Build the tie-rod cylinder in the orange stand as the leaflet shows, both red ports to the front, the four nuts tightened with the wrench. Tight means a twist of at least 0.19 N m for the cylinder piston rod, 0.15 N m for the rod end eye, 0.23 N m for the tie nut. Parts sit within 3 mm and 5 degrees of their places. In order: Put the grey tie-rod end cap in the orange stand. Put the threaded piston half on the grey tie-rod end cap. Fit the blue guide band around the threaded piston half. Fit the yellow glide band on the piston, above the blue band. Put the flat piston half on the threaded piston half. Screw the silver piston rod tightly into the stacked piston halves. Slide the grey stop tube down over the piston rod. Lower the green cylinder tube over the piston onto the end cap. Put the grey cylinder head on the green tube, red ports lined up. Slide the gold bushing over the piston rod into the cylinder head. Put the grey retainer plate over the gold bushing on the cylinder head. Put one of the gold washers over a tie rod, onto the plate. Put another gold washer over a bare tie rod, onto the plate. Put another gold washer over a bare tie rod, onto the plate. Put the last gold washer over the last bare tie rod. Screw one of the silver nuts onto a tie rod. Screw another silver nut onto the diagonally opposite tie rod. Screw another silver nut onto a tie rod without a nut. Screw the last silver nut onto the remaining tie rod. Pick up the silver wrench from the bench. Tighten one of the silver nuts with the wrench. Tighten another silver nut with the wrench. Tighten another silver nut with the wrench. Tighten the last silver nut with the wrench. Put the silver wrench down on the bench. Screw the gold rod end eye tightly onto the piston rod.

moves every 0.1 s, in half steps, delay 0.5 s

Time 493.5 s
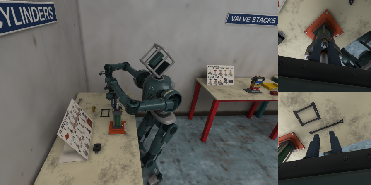C529 R432685598499600500506500600025e468648662 L454690530500600501575500566016e495649468

L500500500500452500500
L500500500500408500500e500494500
L499500498500388500500
L499500498500386500500
L500502500500386500500e503492497
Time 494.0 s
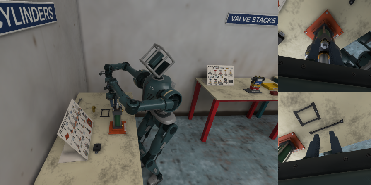C529 R432685598499600500506500600025e468648662 L454690530500600501574500567023e495649468

L502500499500386500500
L501500497499386498500
L500500500499386498500
L500500500500384500500e499492503
L502500499500384500500
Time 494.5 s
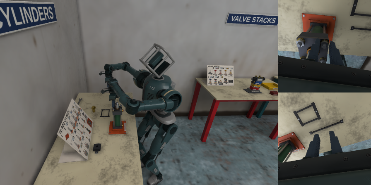C529 R432685598499600500506500600025e468649662 L453690530499600501483499599023e495647467

L502500499500386500500
L502500499500386500500e502490499
L502500499500386500500
L502500499500386500500
L501500502499386498500
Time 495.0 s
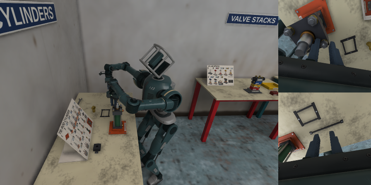C529 R432685598499600500506500600025e468648662 L454690529499600500405499530023e495646467

L501500502499386498500e500488504
L501500502500384500500
L500500500500384500500
L500500500500386500500
L499500503500386500500e501490502
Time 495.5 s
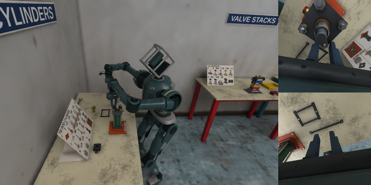C529 R432685598499600500506500600025e468649662 L454690529499600499429499430023e495644467

L499500503500386500500
L500498500500386500500
L500500500500386500500e504484498
L500500500500392500500
L500500500500432500500
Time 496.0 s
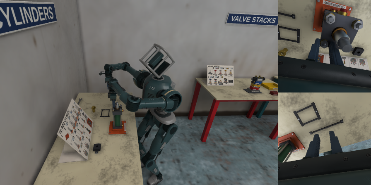C529 R432685598499600500506500600025e468648662 L454690530500600500530499405023e495642468

L500500500
hold
L500500500500500500500
hold
hold
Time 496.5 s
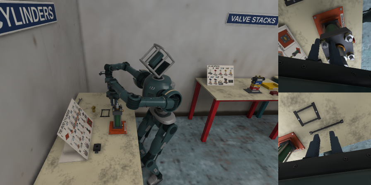C529 R432685598499600500506500600025e468648662 L454690530500600500595500468023e496639468

L500500500500500500497
hold
L500500500500500500497
hold
L500500500500502500497
hold
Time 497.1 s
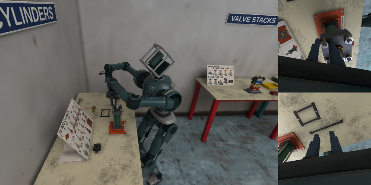C529 R432685598499600500506500600025e468648662 L454690530500600500595500469020e496639467

L500500500500508500500
L500500500500544500496
L500500500500586500509
L500500500500604500500
L500500500500608500500e498508501
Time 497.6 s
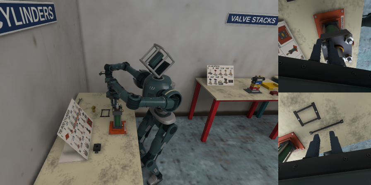C529 R432685598499600500506500600025e468648662 L454690530500600500595500469016e496639467

L500500500500608500500
L500500500500608500500
L500500500500608500500e501504497
L500500500500608500500
L499500498500608500500
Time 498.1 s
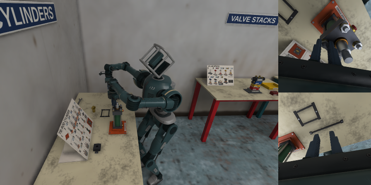C529 R432685598499600500506500600025e468648662 L454690530500600499548499412017e496641468

L499500498502608499500
L499500498500608500500e501502497
L499500498500608500500
L498500501500608500500
L498500501500608500500
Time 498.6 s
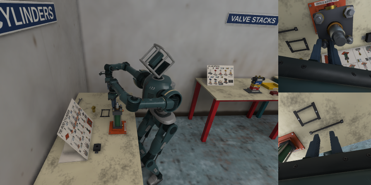C529 R432685598499600500506500600025e468648662 L454690529499600499459499409017e495643467

L498500501500608500500e500502500
L498500501500608500500
L498500501500608500500
L498500501500608500500
L498500501501608502500e501500497
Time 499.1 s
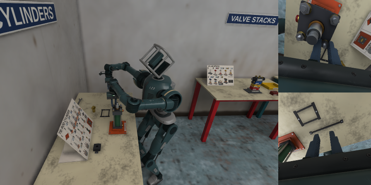C529 R432685598499600500506500600025e468649662 L454691529499600500400499498017e495646467

L498500501501600502500
L500500500500562500509
L501500502500524500500
hold
hold
